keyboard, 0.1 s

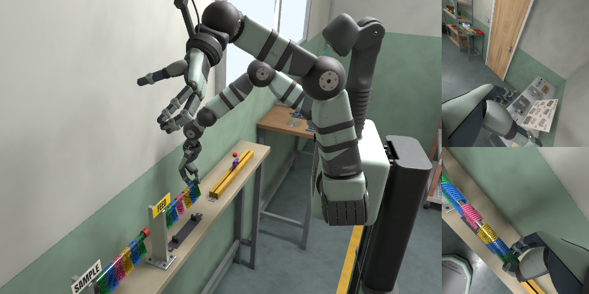R -85 756 1127, 46 85 -24, -76 52 38, 15, tips 12 27 104, 19 54 106, 5 55 105, -8 35 47. L -108 226 574, -86 43 -28, -45 -36 81, 81, tips 13 10 103, 18 -89 104, 3 -89 105, -11 -90 102. Base. Camera 1774, 0 48 88, 100 -1 0

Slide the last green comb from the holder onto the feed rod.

R> a1 s2 x15
